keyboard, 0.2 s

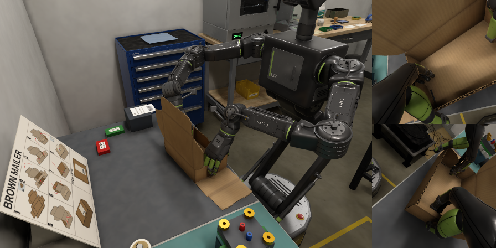R -29 654 857, -11 99 9, 51 13 -85, 10, tips 15 32 125, 23 56 124, 6 58 124, -10 43 54, -22 42 51. L 101 657 706, 17 97 18, 78 -24 57, 88, tips 15 6 124, 21 -98 126, 5 -97 125, -14 -95 121, -27 -94 107. Base. Camera 687, -2 56 83, 100 3 0

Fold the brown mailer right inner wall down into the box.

R> d2 f5 w2 l1 x10 L> x1
